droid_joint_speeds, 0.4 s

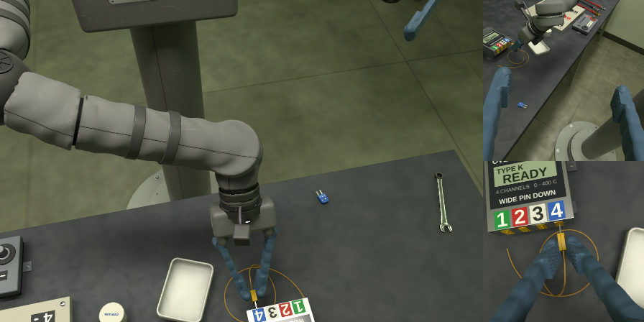R joints 90 1 -112 86 -148 80 74, 611 90 876, 57 2 -82, 4 -100 0, 6. L joints -16 50 66 128 -91 122 -70, 281 362 1164, 37 -82 -44, -90 -43 5, 124. Camera 889 20 1654, -57 10 -82, 18 98 0

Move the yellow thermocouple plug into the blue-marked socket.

[-0.02, -0.02, 0.02, -0.12, 0.04, -0.05, -0.08, 1.00, 0.00, 0.00, 0.00, 0.00, 0.00, 0.00, 0.00, 0.00]
